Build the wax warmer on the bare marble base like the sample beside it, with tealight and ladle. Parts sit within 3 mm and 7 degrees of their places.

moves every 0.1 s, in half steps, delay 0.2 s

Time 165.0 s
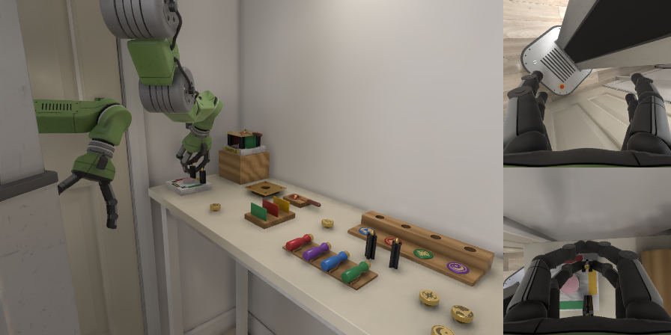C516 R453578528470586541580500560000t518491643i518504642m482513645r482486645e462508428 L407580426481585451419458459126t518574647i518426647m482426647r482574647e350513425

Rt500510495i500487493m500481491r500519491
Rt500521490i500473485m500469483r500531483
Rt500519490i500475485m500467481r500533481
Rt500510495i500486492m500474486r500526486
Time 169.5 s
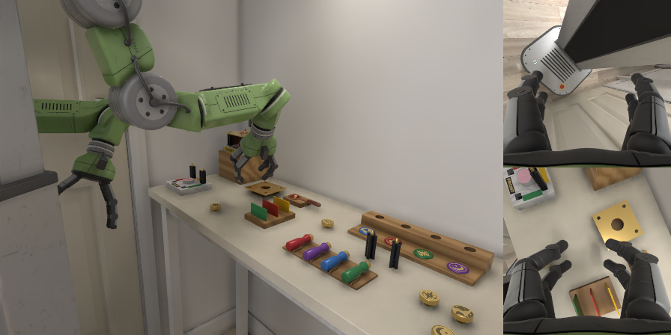C516 R508568476484586548595501531055t518464646i518535647m482535647r482466647e457512399 L407580426481585451419458459126t518574647i518426647m482426647r482574647e350513425

R573500417499514499500
R574502416499514499500
R574500416499514499500
R574500416497514500500
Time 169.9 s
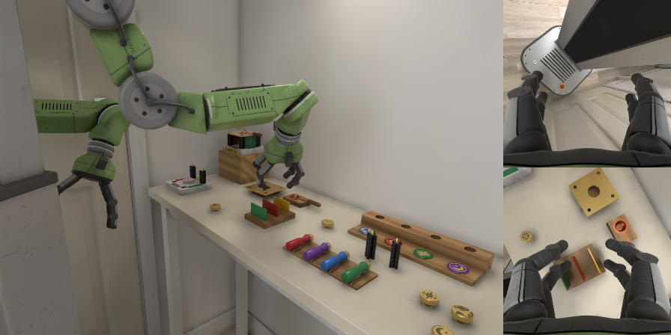C516 R526568456490586550598500520055t518464646i518535647m482535647r482466647e461511400 L407580426481585451419458459126t518574647i518426647m482426647r482574647e350513425

R573500414497516500500
R573500414499514499500
R571498413499514499500
R571498413499514499500
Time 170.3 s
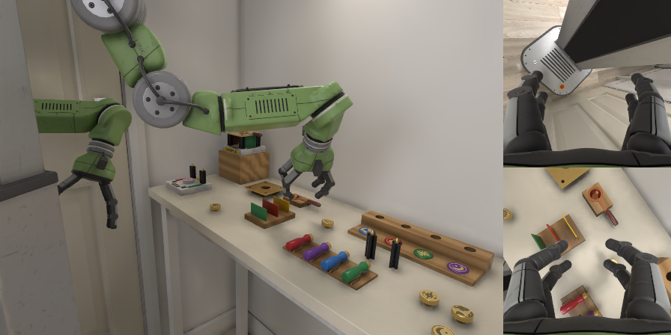C516 R540568441494586550599501511055t518464646i518535647m482535647r482466647e467511401 L407580426481585451419458459126t518574647i518426647m482426647r482574647e350513425

R568498413497514500500
R568498413497514500500
R568498413497514497500
R556502429499512499500
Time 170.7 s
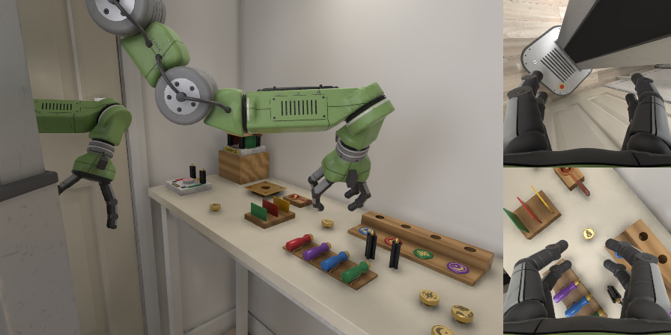C516 R555568423499586551600501501055t518464646i518535647m482535647r482466647e479509398 L407580426481585451419458459126t518574647i518426647m482426647r482574647e350513425

R536508452499510499500
R520506474
hold
R499498499
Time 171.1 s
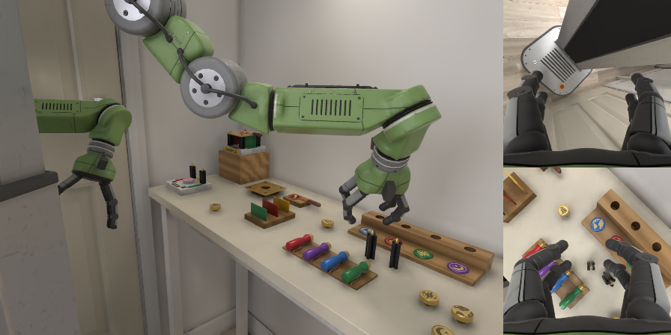C516 R568569409503586550600500493055t518464646i518535647m482535647r482466647e490505393 L407580426481585451419458459126t518574647i518426647m482426647r482574647e350513425

hold
hold
hold
hold
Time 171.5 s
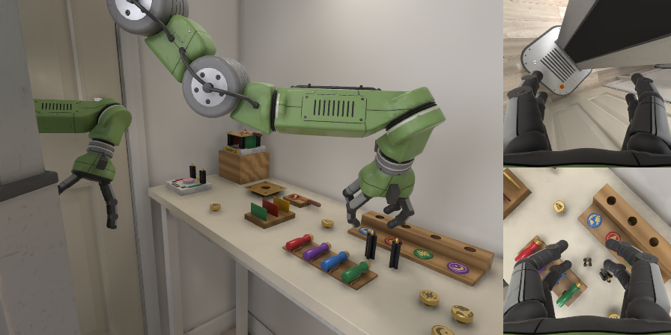C516 R568570407504587550600500492055t518464646i518535647m482535647r482466647e491505392 L407580426481585451419458459126t518574647i518426647m482426647r482574647e350513425

R500498503
hold
hold
R497502500i500499500m500499500r500501500
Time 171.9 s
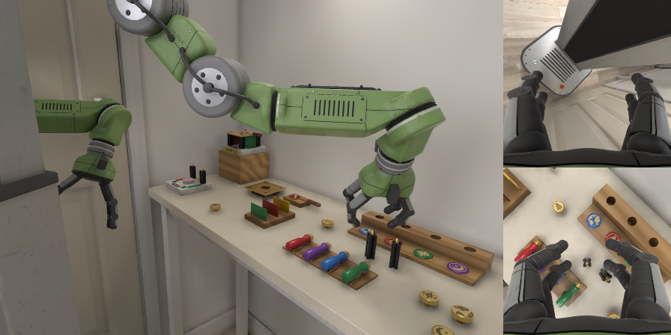C516 R569570408504587550600500492055t518464646i518535647m482535647r482466647e491505392 L407580426481585451419458459126t518574647i518426647m482426647r482574647e350513425

R497516500500496500500t500506501i500493500m500494500r500506500
R496530499499494501500t500511501i500488500m500488500r500512500
R496538499t500512500i500487500m500488500r500512500
R499540499t500513500i500487500m500488500r500513500
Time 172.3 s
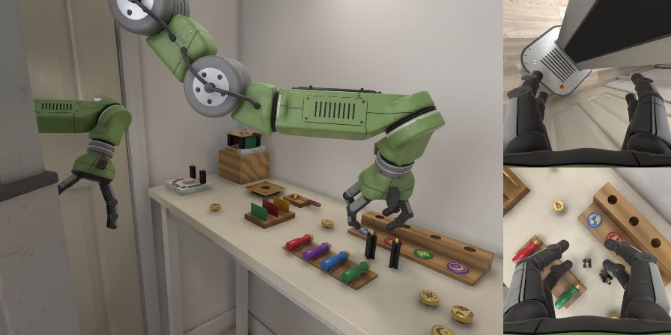C516 R569572408503587550600500494048t518468647i518532647m482532647r482469647e492505392 L407580426481585451419458459126t518574647i518426647m482426647r482574647e350513425

R497530500t500513500i500487500m500488500r500513500
R497516500t500504498i500494498m500494498r500506498
R497506500t500512495i500482493m500482493r500518493
R497502500t500503500i500497500m500496500r500503500
